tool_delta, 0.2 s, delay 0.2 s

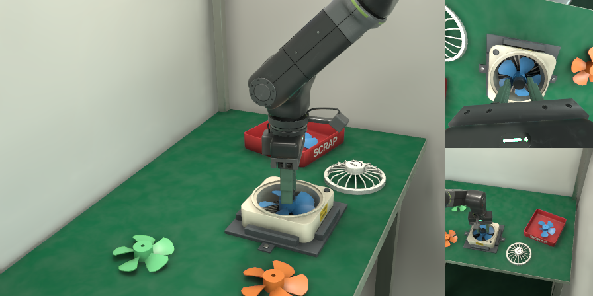R 95 521 891, 0 100 0, -24 0 -97, 36. Camera 584, -2 43 90, 100 5 0

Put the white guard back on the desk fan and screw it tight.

R502496480500500491521
